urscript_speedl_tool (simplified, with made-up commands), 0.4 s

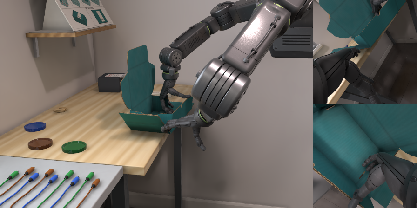R 67 412 1374, 56 82 -14, -80 57 19, 81, tips 15 -31 89, 21 68 104, 1 65 107, -11 67 104, -24 61 92. L 78 434 1071, -18 97 15, 74 23 -63, 81, tips 13 31 89, 18 -110 90, 3 -109 93, -10 -111 88, -26 -104 71. Base. Camera 1221, -1 28 96, 100 3 0

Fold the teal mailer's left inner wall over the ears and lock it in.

right: speedl(in_tool([0.001, 0.000, 0.000, 0.00, 0.00, 0.00]), a=5)
right: rq_move(1)
right: set_thumb([0.000, 0.000, 0.000])
right: set_index([-0.025, -0.036, 0.004])
right: set_middle([0.032, 0.004, -0.015])
right: set_ring([0.000, 0.000, 0.000])
right: set_little([0.000, 0.000, 0.000])
left: speedl(in_tool([-0.041, -0.032, -0.096, -0.21, 0.12, 0.67]), a=5)
left: rq_move(1)
left: set_thumb([0.000, 0.000, 0.000])
left: set_index([0.000, 0.000, 0.000])
left: set_middle([0.001, -0.002, -0.003])
left: set_ring([0.000, 0.000, 0.000])
left: set_little([0.000, 0.000, 0.000])
set_base([0.000, 0.000, 0.000])
